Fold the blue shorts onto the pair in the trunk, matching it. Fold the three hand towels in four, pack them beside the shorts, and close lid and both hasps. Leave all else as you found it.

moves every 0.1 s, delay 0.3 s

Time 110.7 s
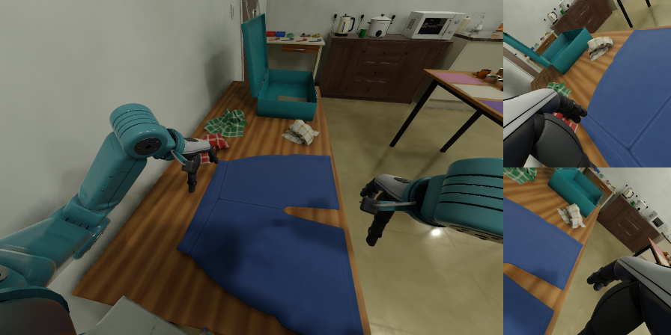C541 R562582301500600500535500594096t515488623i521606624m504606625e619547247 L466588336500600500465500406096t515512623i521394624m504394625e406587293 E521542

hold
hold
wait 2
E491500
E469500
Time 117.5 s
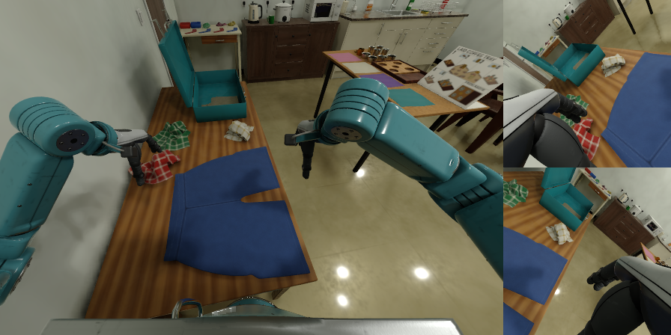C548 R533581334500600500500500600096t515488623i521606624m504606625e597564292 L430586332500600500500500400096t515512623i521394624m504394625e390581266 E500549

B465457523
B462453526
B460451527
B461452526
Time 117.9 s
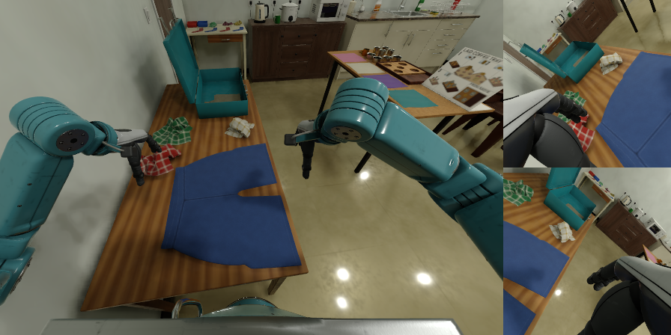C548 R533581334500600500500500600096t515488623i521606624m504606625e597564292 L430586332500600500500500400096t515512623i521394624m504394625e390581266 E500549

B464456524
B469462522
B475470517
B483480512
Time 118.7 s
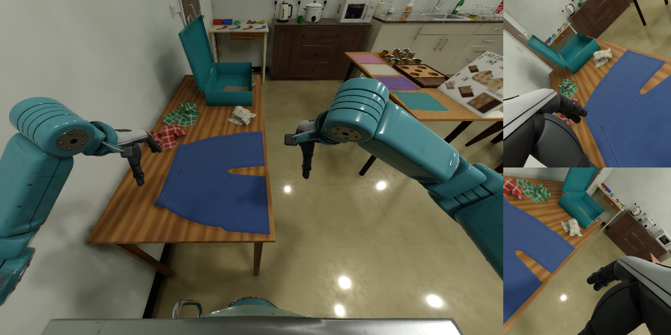C547 R532581334500600500500500600096t515488623i521606624m504606625e596564293 L430586333500600500500500400096t515512623i521394624m504394625e389581266 E500549

B499496502
B499495503
B499493503
B499492504
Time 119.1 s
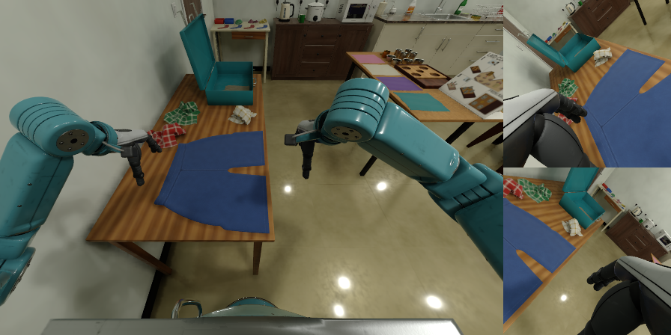C548 R533581334500600500500500600096t515488623i521606624m504606625e597564292 L430586332500600500500500400096t515512623i521394624m504394625e390581266 E500549

B499491504
B499491505
B499491505
B499490505
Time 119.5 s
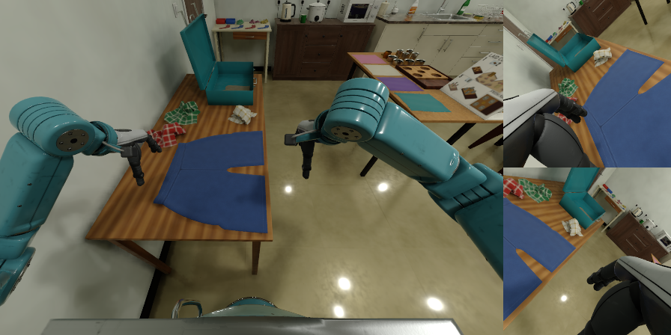C548 R533581334500600500500500600096t515488623i521606624m504606625e597564292 L430586332500600500500500400096t515512623i521394624m504394625e390581266 E500549

B498490505
B498490505
B499490505
B499490505
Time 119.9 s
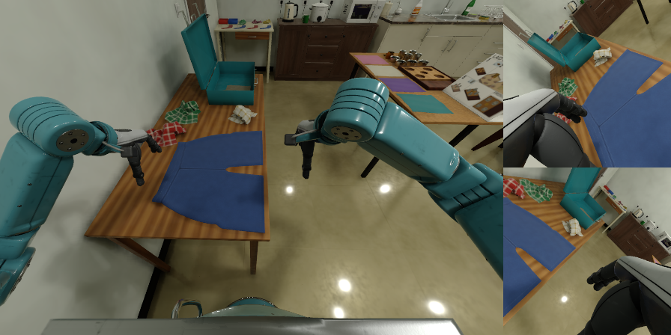C548 R533581334500600500500500600096t515488623i521606624m504606625e597564292 L430586332500600500500500400096t515512623i521394624m504394625e390581266 E500549

B499490505
B499490505
B499491505
B499493504
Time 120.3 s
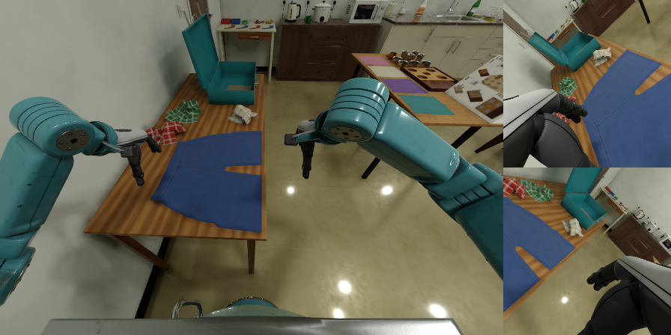C548 R533581334500600500500500600096t515488623i521606624m504606625e597564292 L430586332500600500500500400096t515512623i521394624m504394625e389581266 E500549

B500494503
B500495502
R500500500 B500496502
B499497502
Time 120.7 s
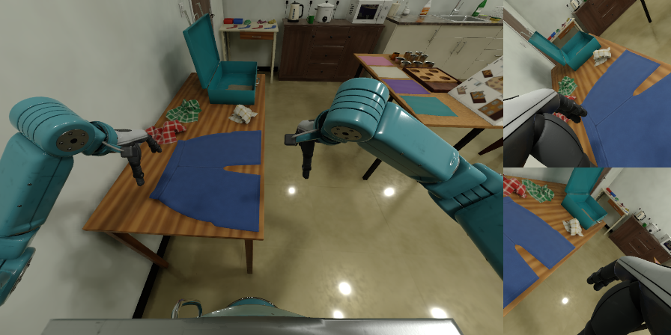C548 R533581334500600500500500600096t515488623i521606624m504606625e597564292 L430586332500600500500500400096t515512623i521394624m504394625e389581266 E500549

hold
hold
B500499500
hold
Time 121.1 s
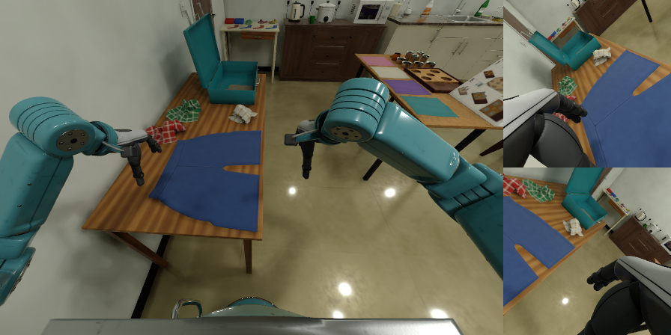C548 R533581334500600500500500600096t515488623i521606624m504606625e597564292 L430586332500600500500500400096t515512623i521394624m504394625e389581266 E500549

hold
B500499501
B500498501
B500497501
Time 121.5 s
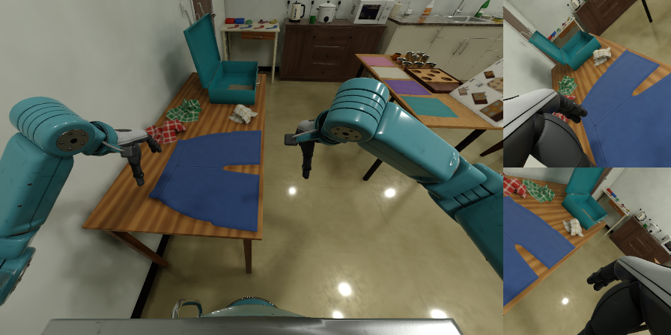C548 R533581334500600500500500600096t515488623i521606624m504606625e597564292 L430586332500600500500500400096t515512623i521394624m504394625e389581266 E500549

B500497501
B500497502
B499497502
L500500500 B499497502
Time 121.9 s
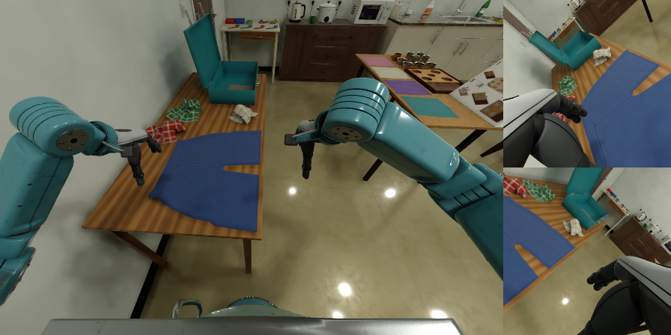C548 R533581334500600500500500600096t515488623i521606624m504606625e597564292 L430586332500600500500500400096t515512623i521394624m504394625e389581266 E500549

B500497502
B500496502
B500496502
B499496502
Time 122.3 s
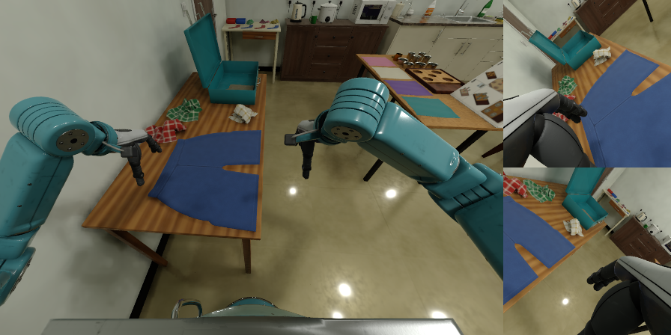C548 R533581334500600500500500600096t515488623i521606624m504606625e597564292 L430586332500600500500500400096t515512623i521394624m504394625e389581266 E500549

B499495502
B499495502
B500495502
B500495503
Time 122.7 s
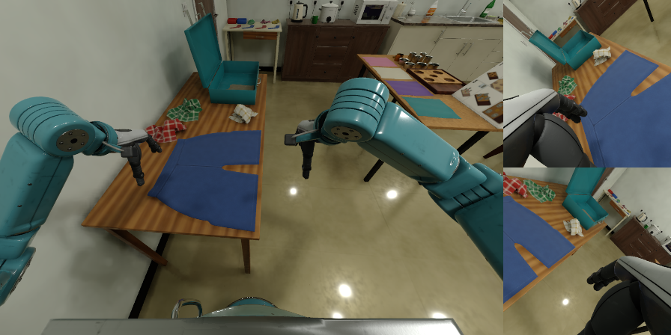C548 R533581334500600500500500600096t515488623i521606624m504606625e597564292 L430586332500600500500500400096t515512623i521394624m504394625e389581266 E500549

B500495503
B500501499
hold
hold
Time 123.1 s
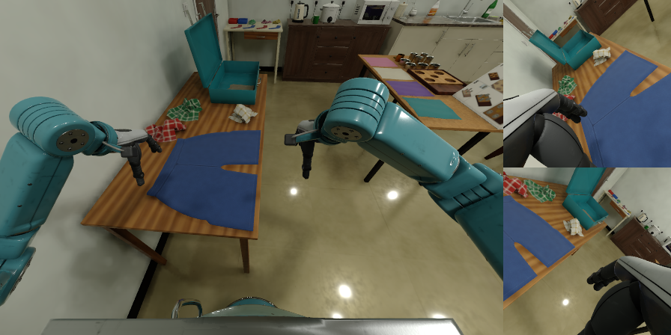C548 R533581334500600500500500600096t515488623i521606624m504606625e597564292 L430586332500600500500500400096t515512623i521394624m504394625e389581266 E500549

hold
hold
hold
hold
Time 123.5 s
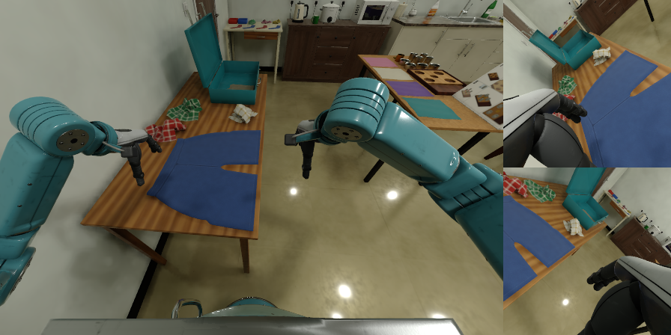C548 R533580334500600500500500600096t515488623i521606624m504606625e597564292 L430586332500600500500500400096t515512623i521394624m504394625e390581266 E500549

hold
hold
hold
hold
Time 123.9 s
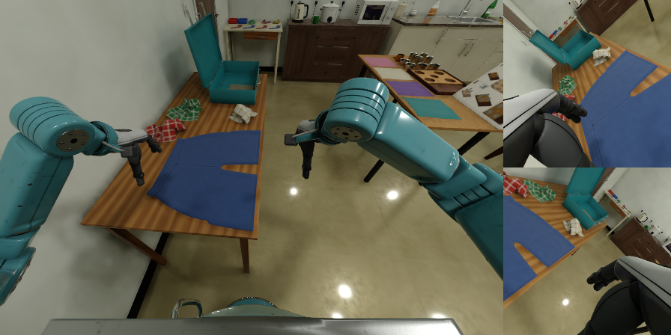C548 R533581334500600500500500600096t515488623i521606624m504606625e597564292 L430586332500600500500500400096t515512623i521394624m504394625e390581266 E500549

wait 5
B500501499
B500504498
B501506497
B501505498
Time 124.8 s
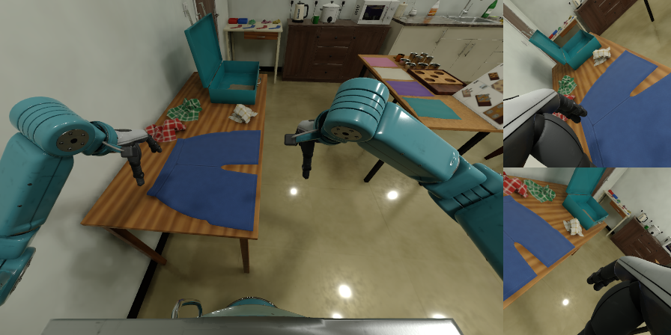C548 R533581334500600500500500600096t515488623i521606624m504606625e597564292 L430586332500600500500500400096t515512623i521394624m504394625e389581266 E500549

B500499500
E488502
E465506
E434511
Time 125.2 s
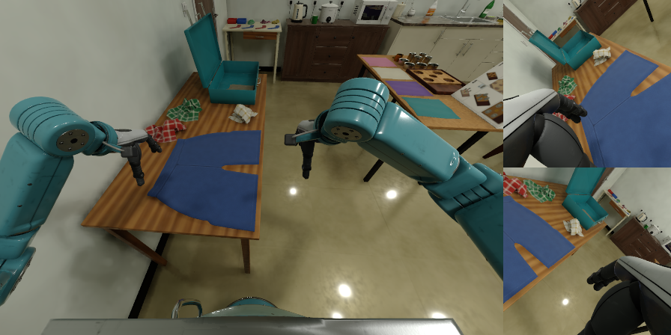C548 R533581334500600500500500600096t515488623i521606624m504606625e597564292 L430586332500600500500500400096t515512623i521394624m504394625e390581266 E500549

E404516
E377521
E357524
E344526
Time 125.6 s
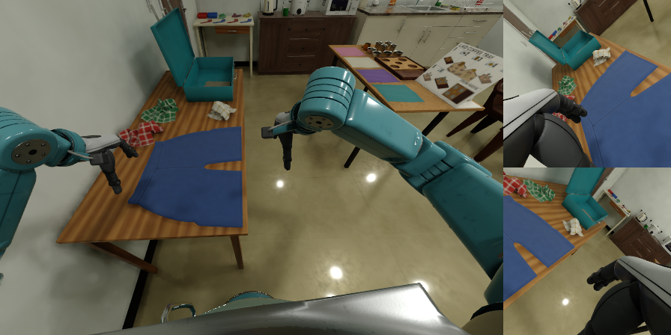C549 R515580338500600500483500598096t515488623i521606624m504606625e585563308 L414586319500600500517500402096t515512623i521394624m504394625e385581247 E490550

E341526
E348525
E363523
E386519
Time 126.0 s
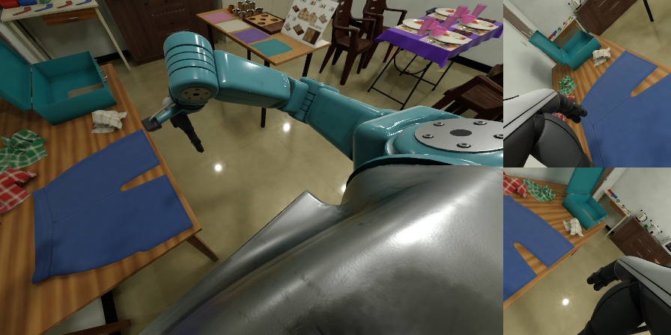C555 R450578329500600500429500570096t515488623i521606624m504606625e525561345 L379584255500600500571500430096t515512623i521394624m504394625e397579180 E455556

E415514
E449509
hold
hold
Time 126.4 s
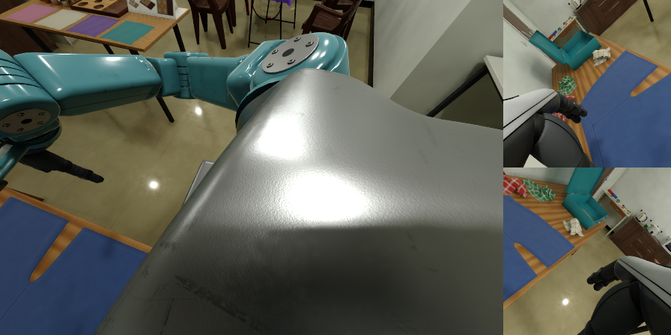C561 R406577288500600500402500520096t515488623i521606624m504606625e460560343 L387582187500600500598500480096t515512623i521394624m504394625e444577134 E421562

hold
hold
hold
hold
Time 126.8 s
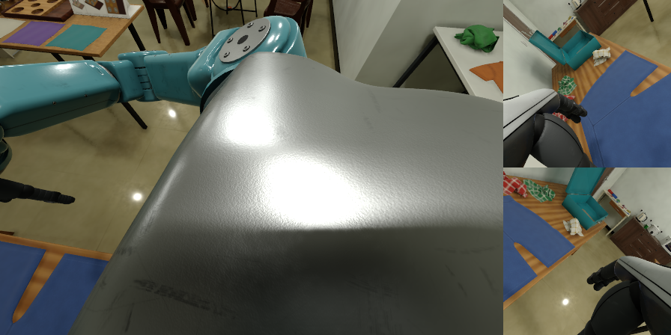C562 R400576276500600500400500507096t515488623i521606624m504606625e447559337 L394582174500600500600500493096t515512623i521394624m504394625e457577128 E414563

E501500
E513500
E539501
E572503
E604505
E628506
E642506
